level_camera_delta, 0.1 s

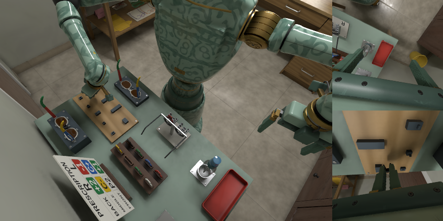R -289 702 490, -35 91 21, -50 1 -86, 9. L 347 449 182, 0 100 0, 85 0 -53, 110. Base. Camera 759, 5 86 50, 100 -6 0

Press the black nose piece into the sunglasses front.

R510497502490481479491 L500500500500500500500 B500500500
